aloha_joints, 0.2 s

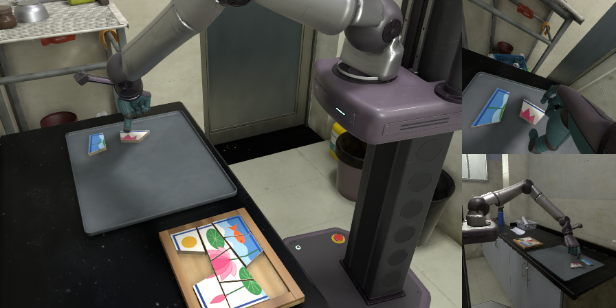R joints -13 68 -42 81 0 37 99, 581 -241 60, 9 -4 -99, -22 -98 2, 37, tips 15 11 113, 15 83 114, 6 44 74, -10 40 66, -22 39 59. Torso joints 681. Base. Camera 577 775 623, -22 -80 -56, -96 27 -1
[-0.227, 1.187, -0.733, 1.418, -0.001, 0.646, 1.729, 0.39, 0.015, 0.011, 0.113, 0.015, 0.083, 0.114, 0.006, 0.044, 0.074, -0.010, 0.040, 0.066, -0.022, 0.039, 0.059, 0.681, 0.000, 0.000, 0.000]

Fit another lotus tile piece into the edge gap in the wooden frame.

[-0.126, 1.245, -0.688, 1.287, 0.005, 0.741, 1.665, 0.39, 0.014, 0.010, 0.114, 0.015, 0.083, 0.114, 0.006, 0.044, 0.074, -0.010, 0.040, 0.066, -0.021, 0.039, 0.059, 0.681, 0.000, 0.000, 0.000]
